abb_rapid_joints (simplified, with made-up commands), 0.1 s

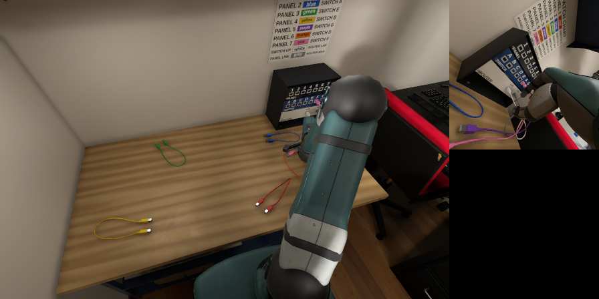R joints 36 39 119 -56 -12, 571 -368 933, 45 -49 -75, 71 -32 63, 15, tips 15 26 124, 15 68 125, 6 44 74. Torso joints 613. Base. Head -15 49. Camera 15 153 1562, 64 -17 -75, -26 -97 0
MoveAbsJ [36.5,39.2,118.9,-55.5,-11.7], v10, fine, tool0;
g_MoveTo 14.5;
Set_thumb [14.8,26.2,123.9];
Set_index [15.1,67.6,125.1];
Set_middle [6.4,43.8,74.2];
Set_torso [612.6];
Set_base [0.0,0.0,0.0];
Set_head [-14.8,48.7];

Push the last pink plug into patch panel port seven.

MoveAbsJ [36.0,37.3,116.3,-35.6,-18.1], v800, fine, tool0;
g_MoveTo 14.1;
Set_middle [6.3,43.5,73.7];
Set_base [0.2,0.0,0.0];
